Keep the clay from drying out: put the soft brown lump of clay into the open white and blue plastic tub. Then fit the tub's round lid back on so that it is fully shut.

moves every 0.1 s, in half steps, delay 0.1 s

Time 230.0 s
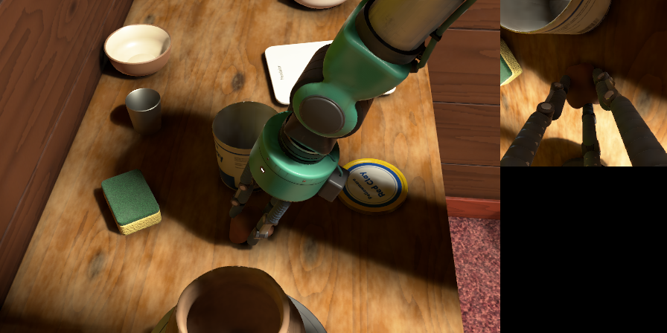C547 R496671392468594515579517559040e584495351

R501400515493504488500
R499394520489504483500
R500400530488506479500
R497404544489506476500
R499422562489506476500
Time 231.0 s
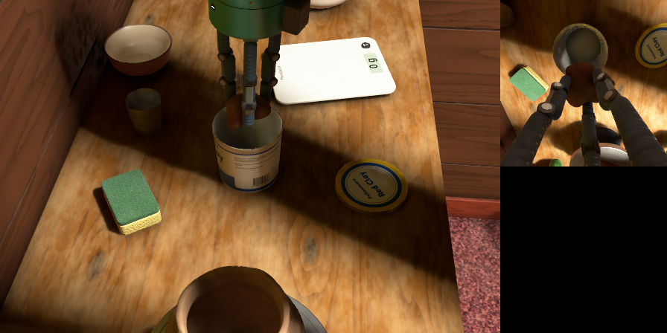C547 R495635417497600500586502551039e580480362

R500518528
Re491500510
R501502502
hold
hold
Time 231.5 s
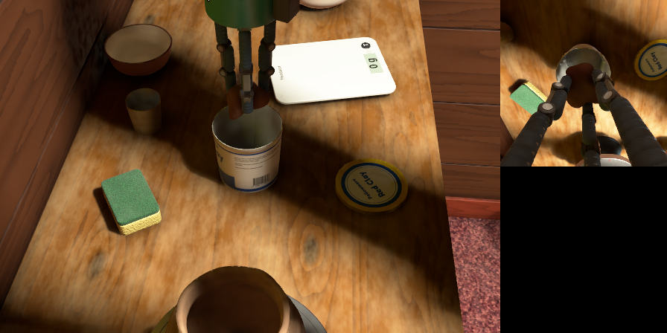C547 R495639424500600500587500550038e576483367

hold
hold
hold
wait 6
R499520496
R497544492
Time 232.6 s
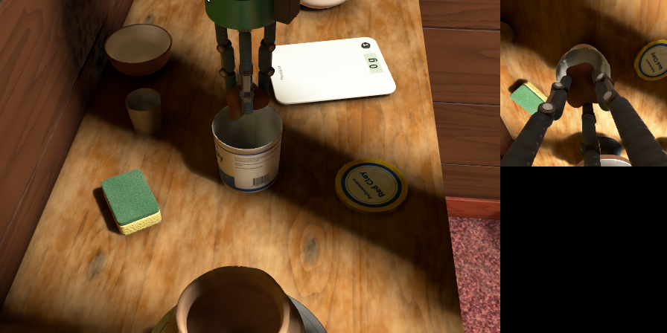C547 R495639424500600500587500550038e576483367

R497566492
R499574498
R502580499
R500578500
R500570500
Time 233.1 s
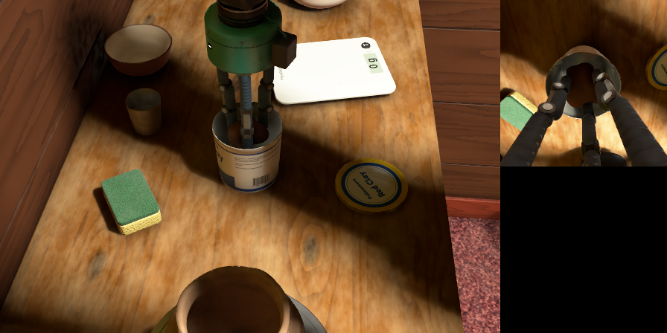C547 R495657423500600500587500550038e569491371

R502562499
R500546500
R500532500
R500514500
hold
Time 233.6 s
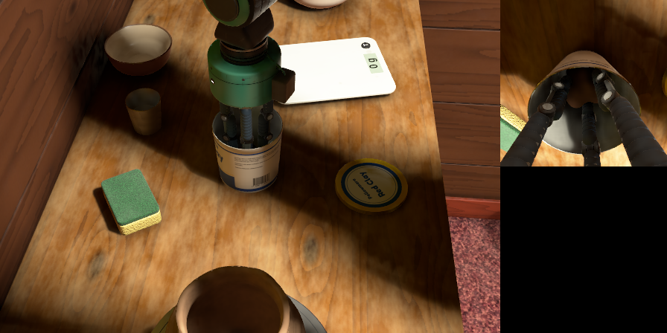C547 R495670423500600500587500550038e564499375

hold
hold
R500500500500500500516
hold
hold
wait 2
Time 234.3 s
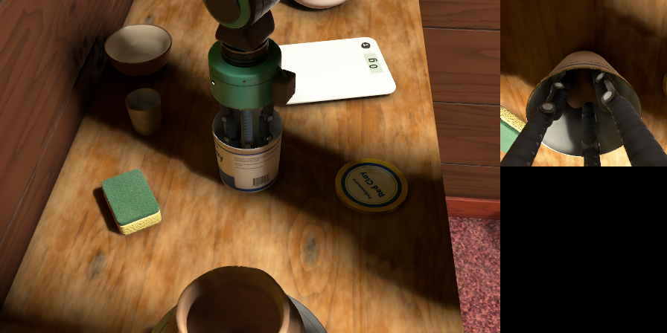C547 R495670423500600500587500550041e564499375

hold
hold
R500488500
R500472500
R500446500
R500428500
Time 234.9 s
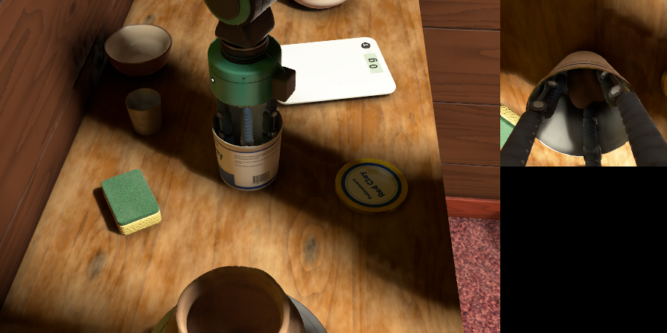C547 R495668423500600500587500550053e564498374

R500416500
R500414500
R498424501e525464482
R500444500e519476487
R500468500e510488492
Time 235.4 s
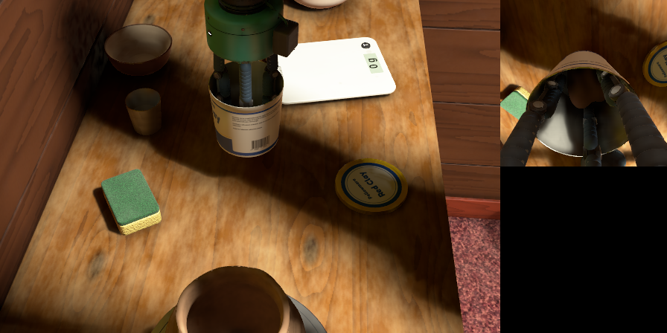C547 R495648423499600501587500550053e572487369

Re504496499
R500496500
R500498500
hold
hold
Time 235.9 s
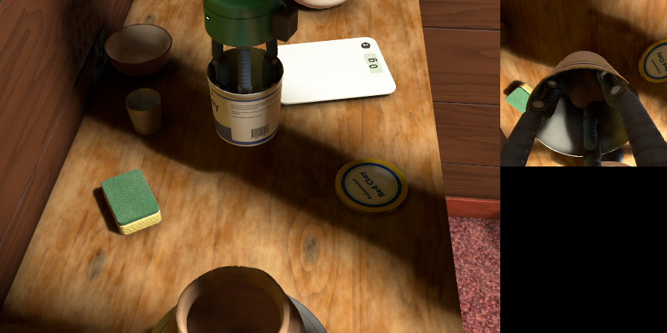C547 R495644423500600500587500550053e573485368

R500518500
R500536500
R502554499
R500558500
R502562499
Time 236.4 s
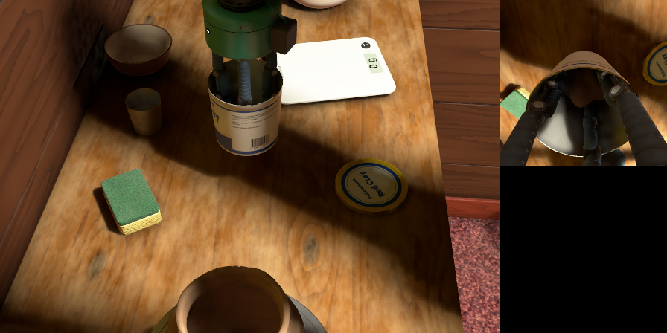C547 R495651423500600500587500550053e571488370

R500560500
R502548499
R502534499
R500524500
R500522500
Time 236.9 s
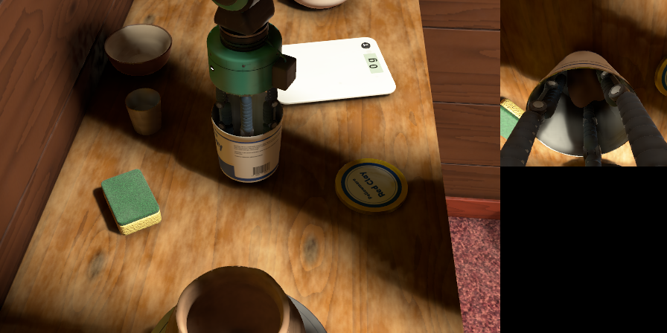C547 R495665423500600500587500550053e565496374

R500522500
R500520500
R500512500
Re502510499
hold
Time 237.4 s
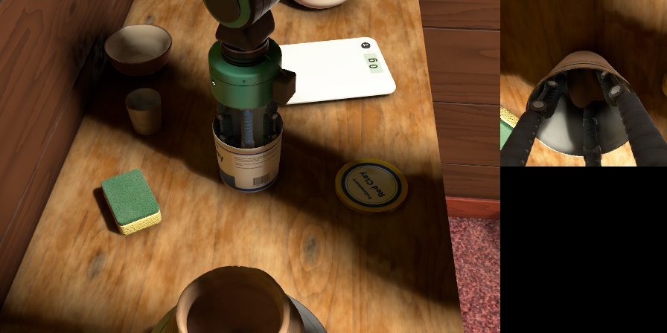C547 R495670423500600500587500550053e563499375

hold
R502500499500500500492
hold
hold
R500498500
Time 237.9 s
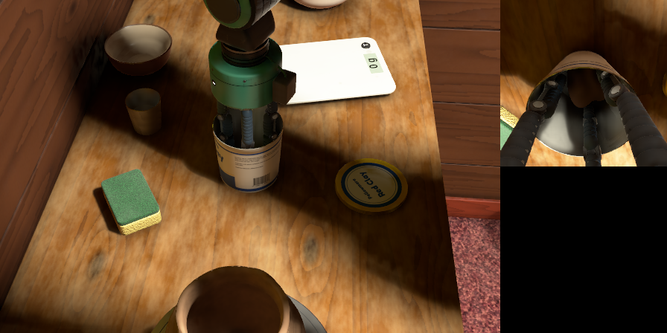C547 R495670423500600500587500550050e564499375

R500496500
R500488500
R500478500
R500472500
R500474500
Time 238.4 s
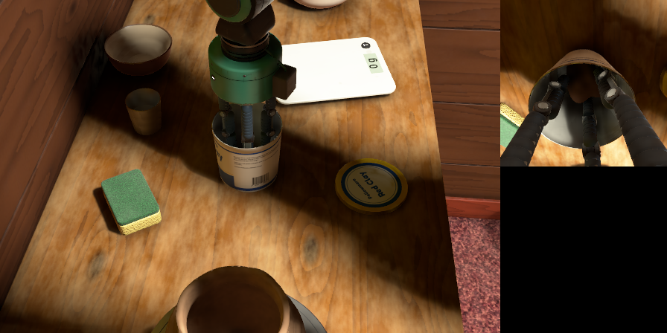C547 R495667423500600500587500550045e564498375

R500484500
hold
hold
hold
R500476500
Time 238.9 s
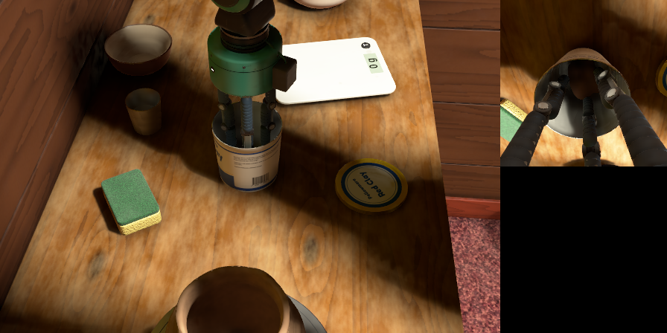C547 R495665423500600500587500550045e566496374

R500448500
R500422500e529460481
R500416500e532462478
R498428501
R500448500
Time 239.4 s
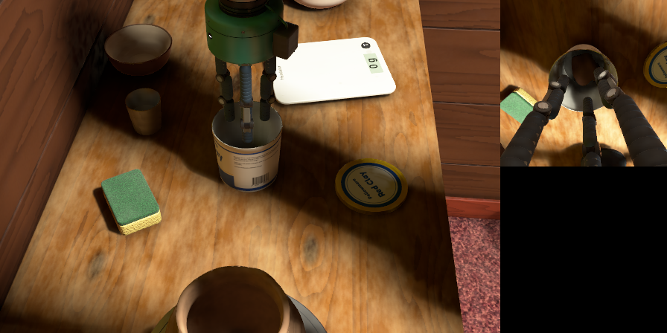C547 R495649423499600501587500550045e571489370

R502474499
hold
hold
hold
R519496495501502502540
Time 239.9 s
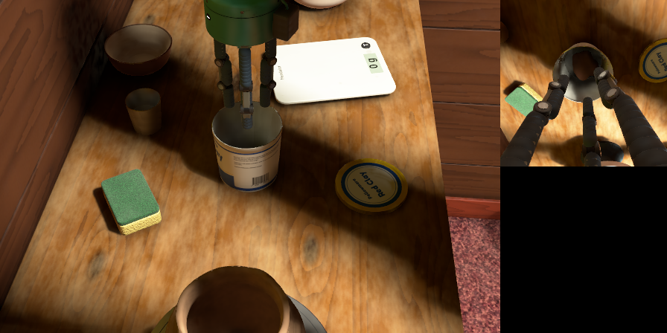C547 R495644423500600500587500550045e574485368

R542490491505504507540
R570488487509506512540
R587490483512506515540
R598496481511508513540
R601504480508508510540
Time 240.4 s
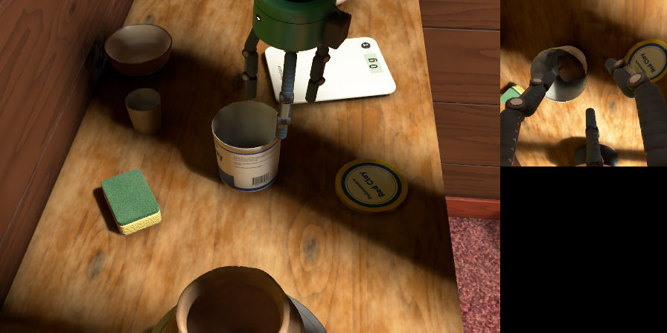C547 R510642420491599507588505547085e586479362

R595524480501510504540
R587544483497510497529
R577564485492510490500
R567576486488508485500
R557578488488508483500
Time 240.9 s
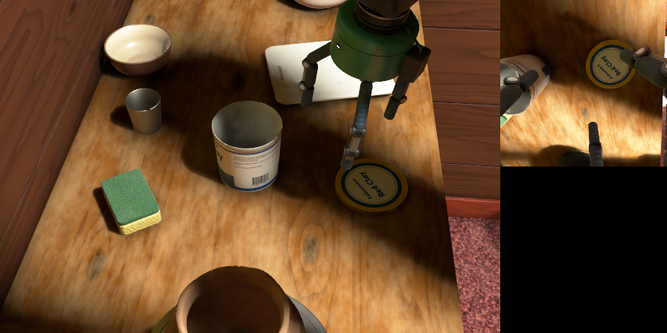C547 R533652416491599507592506539128e598477357

R547572489488506485500
R531556493
R521540494499500496500
R510518498
hold
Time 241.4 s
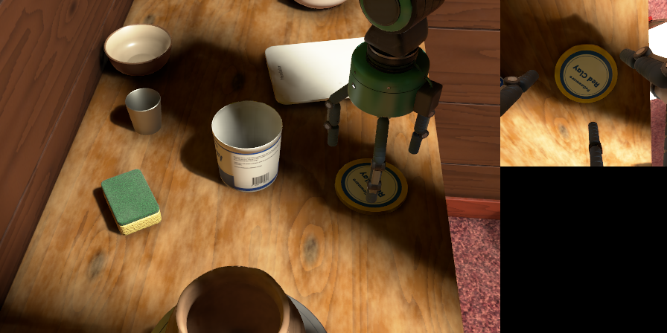C547 R542668413500600500593500536128e591485366

hold
R499500498
hold
hold
R502516499
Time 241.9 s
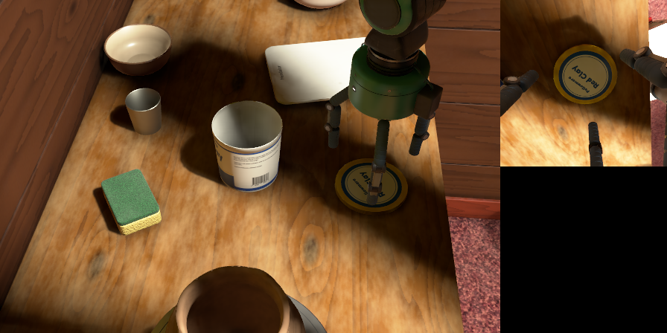C547 R542668413500600500593500536128e591485366

R503534497
R503542497
R502536499
R502530499
R500526500
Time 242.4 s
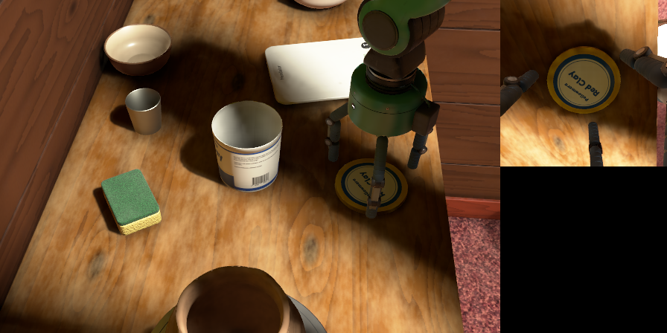C547 R543676413500600500593500536128e587490370

R500516500
hold
hold
hold
R500498500500500500474
hold
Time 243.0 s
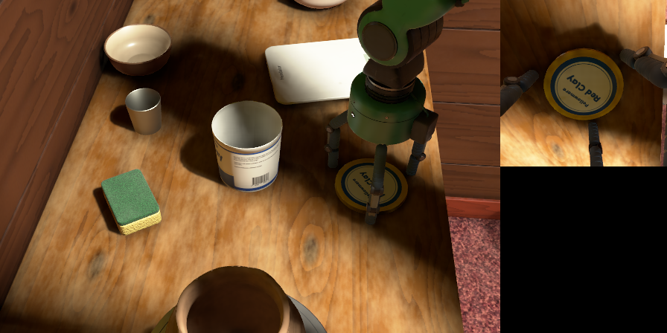C547 R543679413500600500593500536128e586492371

hold
hold
hold
hold
hold
hold
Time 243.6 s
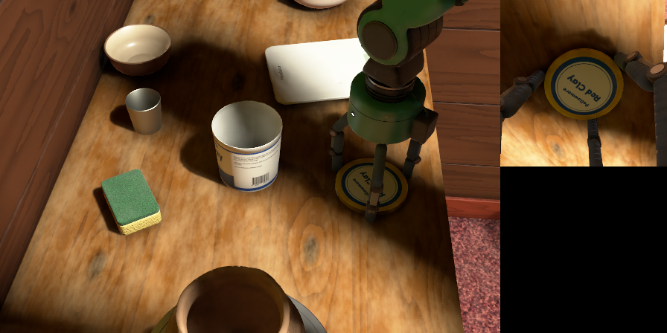C547 R543679413500600500593500536112e586492371

R500490500
R498470501
R492442501501500502500
R484418504504500505500
R477404506505500509500
R467402508503500509500
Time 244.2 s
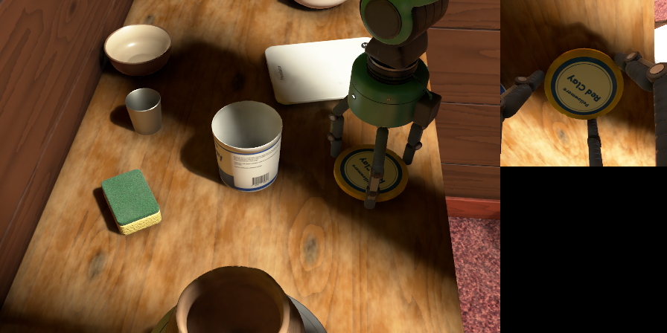C547 R541668413498600502593501536112e591485366

R453410511503500508500
R436422513500500506500
R424438515499500504500
R420456519
R429476515499500503500
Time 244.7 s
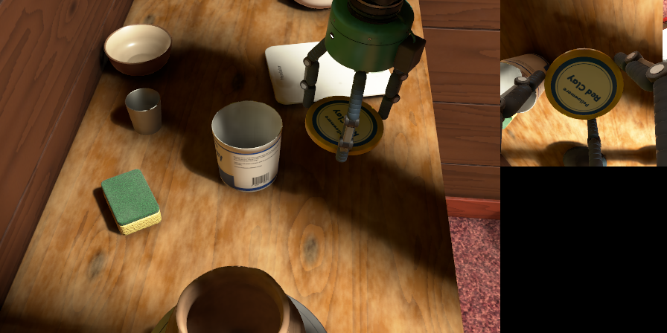C547 R528646416491600505593506536112e596475359

R445488512
R469496507
R484498504
hold
hold
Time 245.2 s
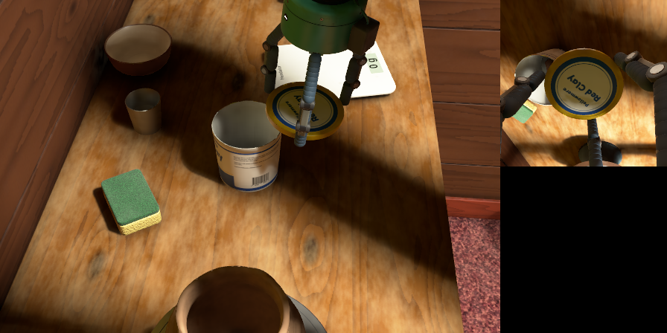C547 R515643419491599504593507536112e590476361

hold
R481506501501500497500
R456510503502500495500
R430518506505500492500
R416520509507500489500
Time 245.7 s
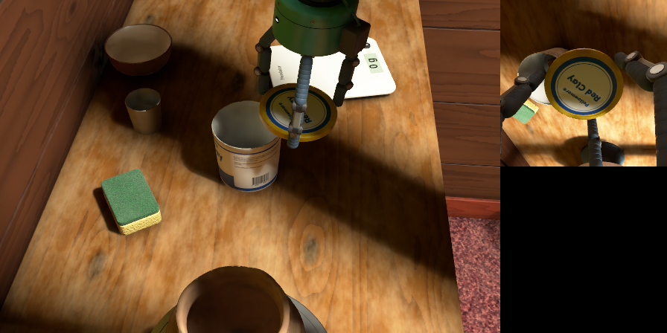C547 R512644419492600505593506536112e586477362

R422524509507500491500
R438526510506500493500
R469528507506500498500
R488522509
R499514509502500499500
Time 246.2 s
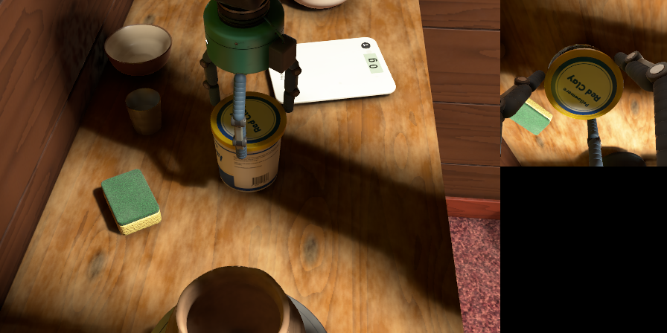C547 R495650421500600510593496535112e570485367

R502504512500500500500
R502500510
R502500510
R501500508496500499500
R500504506491500499500
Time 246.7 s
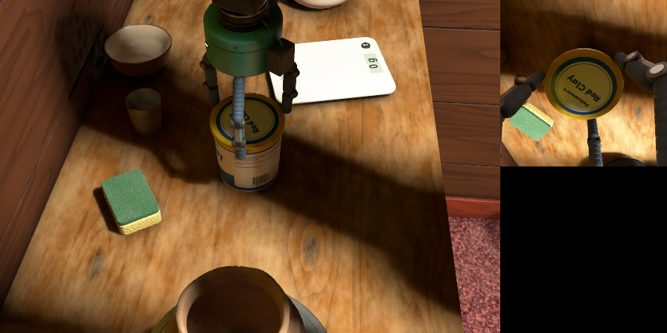C547 R495652424500599510593496535112e569487368

R501504504489500500500
R501504502490500502500
R501506502490500502500
R501508502492500501500
hold
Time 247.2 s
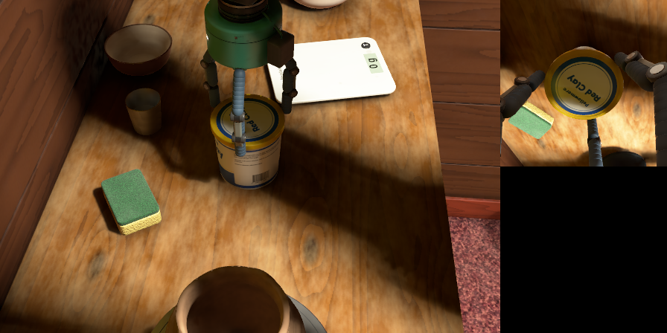C547 R495654425500600502593499536112e568488372

hold
hold
R500516500
R502526499
R502534499
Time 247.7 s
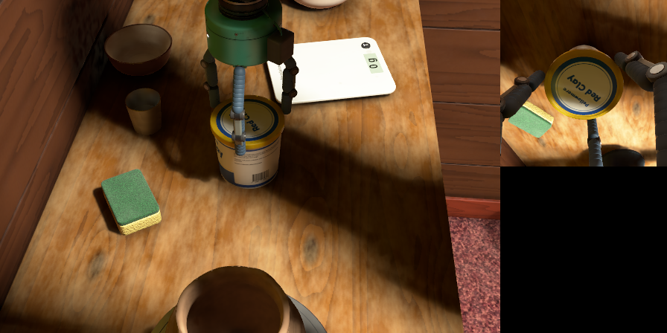C547 R495654425500600500593500536112e567488374

R502540499
R502542499
hold
hold
R502524499
R502506499
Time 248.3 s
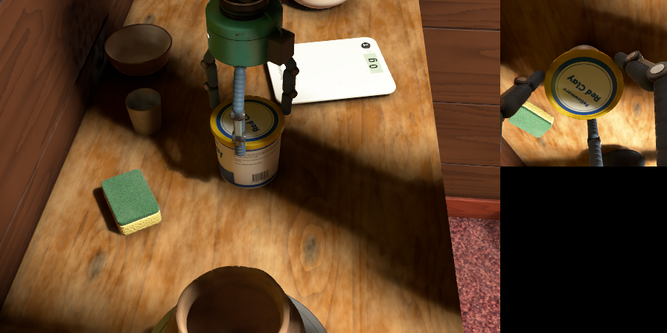C547 R495654425499600500593501536112e567489374

R502498499
R502490499
R500488500
hold
Re488490509
